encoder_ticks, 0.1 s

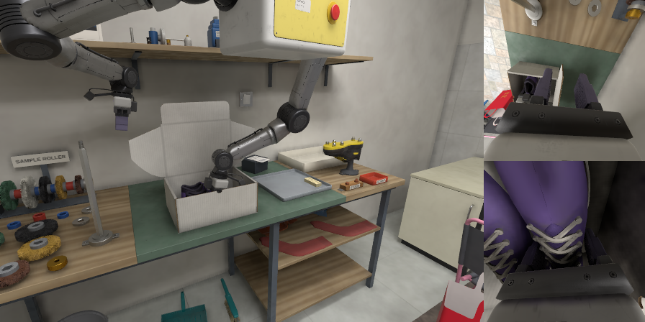R joints 18 5 -79 68 23 -53 -10, 282 75 56, 5 25 -97, -98 20 0, 63. L joints 62 54 -86 103 62 -83 -49, 484 323 358, 4 17 -99, 98 -20 0, 40. Torso joints 649. Base. Camera -480 517 499, 75 -58 -30, -61 -79 -1
2256,2110,1153,2827,2308,1440,1938,63,2759,2665,1074,3225,2756,1107,1491,40,649,0,0,2048

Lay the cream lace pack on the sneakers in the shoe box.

2258,2122,1155,2867,2306,1412,1948,63,2759,2665,1074,3225,2756,1107,1491,40,649,0,0,2048
